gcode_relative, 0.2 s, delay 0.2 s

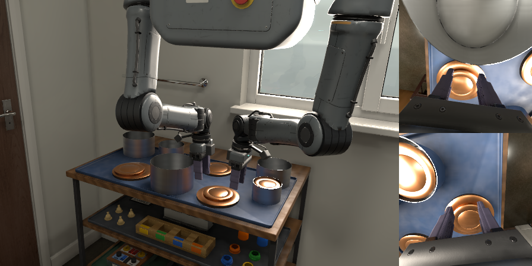R 291 71 82, -1 6 -100, -100 -2 1, 50. L 290 208 83, -1 -8 -100, 100 2 -1, 50. Base. Camera -691 -294 576, 84 45 -29, 48 -88 3

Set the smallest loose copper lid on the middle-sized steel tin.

T1 G91 G1 X-0.2 Y0.3 Z-0.1
